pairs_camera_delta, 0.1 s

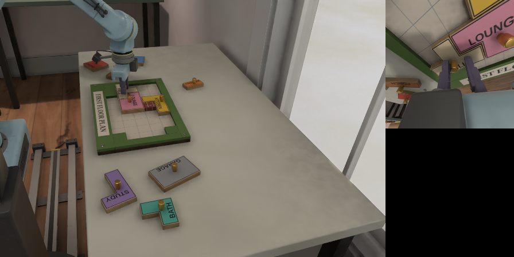R -222 -140 1067, -4 83 56, -4 56 -83, 26. Base. Camera 537, 4 -82 -57

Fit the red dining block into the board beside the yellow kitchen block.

position x=+0 y=-5 z=-2 | base forward=+0 left=+0 turn_left=+0.0
